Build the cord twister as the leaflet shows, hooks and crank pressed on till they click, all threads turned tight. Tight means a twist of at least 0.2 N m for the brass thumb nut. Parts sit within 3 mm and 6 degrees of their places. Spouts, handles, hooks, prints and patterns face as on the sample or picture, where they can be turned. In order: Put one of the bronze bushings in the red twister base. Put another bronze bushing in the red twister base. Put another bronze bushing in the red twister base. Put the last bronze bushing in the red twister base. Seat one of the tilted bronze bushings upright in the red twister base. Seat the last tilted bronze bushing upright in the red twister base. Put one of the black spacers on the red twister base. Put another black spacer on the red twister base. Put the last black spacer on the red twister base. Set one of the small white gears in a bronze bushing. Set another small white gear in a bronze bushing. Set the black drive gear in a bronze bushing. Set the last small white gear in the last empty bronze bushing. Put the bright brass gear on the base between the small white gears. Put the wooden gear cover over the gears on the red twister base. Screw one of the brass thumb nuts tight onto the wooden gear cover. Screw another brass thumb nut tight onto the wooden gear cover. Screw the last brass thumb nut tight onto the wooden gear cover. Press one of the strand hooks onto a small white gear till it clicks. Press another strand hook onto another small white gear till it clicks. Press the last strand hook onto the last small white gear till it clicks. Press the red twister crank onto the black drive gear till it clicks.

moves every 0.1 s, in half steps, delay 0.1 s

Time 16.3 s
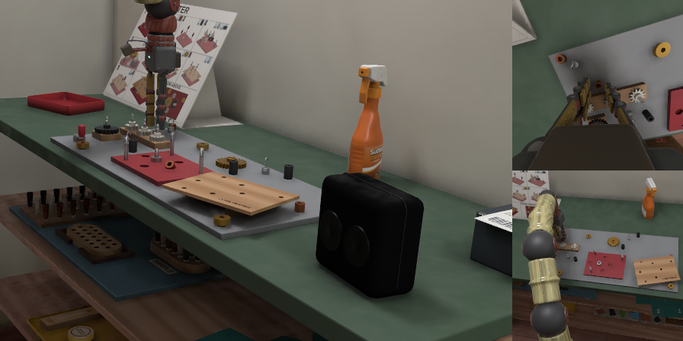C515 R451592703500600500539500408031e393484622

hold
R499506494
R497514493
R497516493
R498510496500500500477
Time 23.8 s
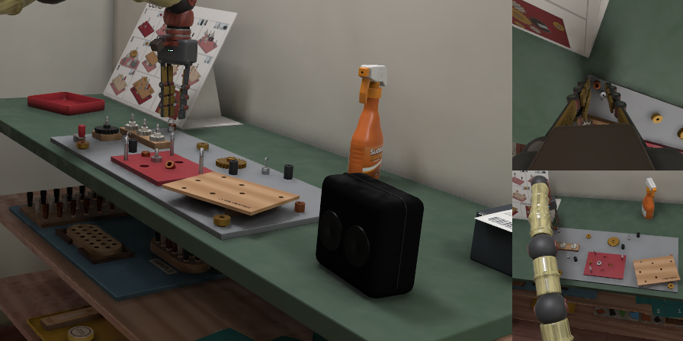C515 R458590726500600499586500448031e400510639

hold
hold
R496506495
R494516494
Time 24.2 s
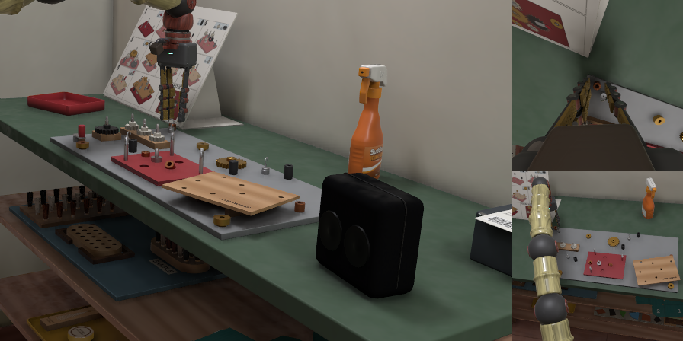C515 R458591726500600500586500448031e400510639

R493518493
R496510495500500500477
R498504496
R499502494
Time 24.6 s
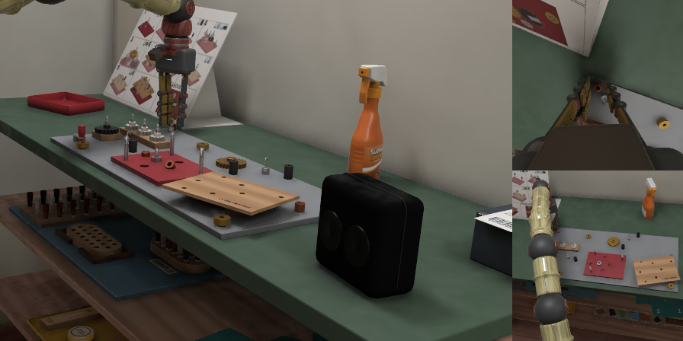C515 R458595726500600500586500448031e399511639

hold
hold
hold
hold
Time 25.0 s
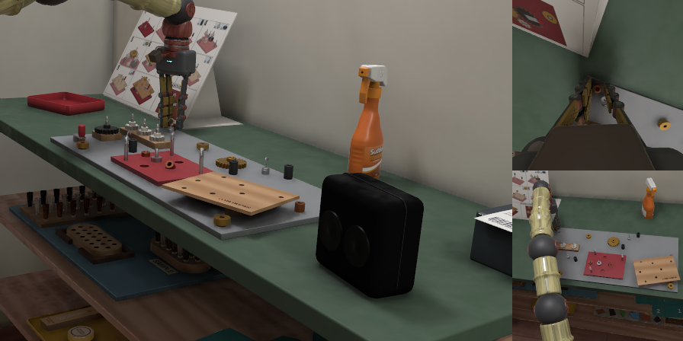C515 R458596726500600500586500448022e400511639

hold
hold
R498480496
R496460495
